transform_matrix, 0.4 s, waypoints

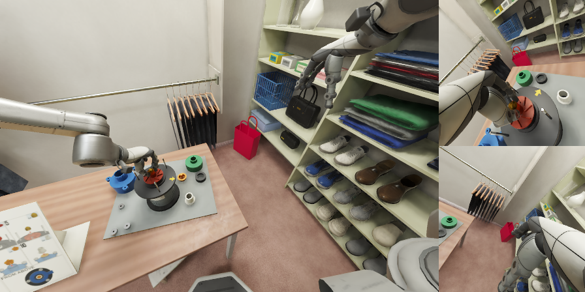R 499 -325 527, 0 0 -100, 100 0 0, 104, tips 9 -10 133, 25 112 135, 7 113 135, -11 113 131. L 541 215 220, 0 0 -100, -88 47 0, 17, tips 16 -34 134, 27 -65 136, 7 -69 136, -11 -47 60. Base. Camera 137 -13 698, 73 -10 -68, -13 -99 0
right matrix: 0.000 1.000 -0.002 0.499 1.000 0.000 0.002 -0.325 0.002 -0.002 -1.000 0.527; gripper: 0.104; thumb: 0.009 -0.010 0.133; index: 0.025 0.112 0.135; middle: 0.007 0.113 0.135; ring: -0.011 0.113 0.131
left matrix: -0.475 -0.880 -0.001 0.541 -0.880 0.475 0.004 0.215 -0.003 0.003 -1.000 0.220; gripper: 0.017; thumb: 0.016 -0.034 0.134; index: 0.027 -0.065 0.136; middle: 0.007 -0.069 0.136; ring: -0.011 -0.047 0.060
base: 0.000 0.000 0.000

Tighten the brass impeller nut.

right matrix: 0.000 1.000 -0.002 0.500 1.000 0.000 0.001 -0.324 0.001 -0.002 -1.000 0.527
left matrix: -0.127 -0.992 -0.004 0.541 -0.992 0.127 -0.003 0.217 0.004 0.003 -1.000 0.219; gripper: 0.020; thumb: 0.016 -0.032 0.134; index: 0.026 -0.068 0.136; middle: 0.007 -0.072 0.136
base: 0.000 0.000 -0.001
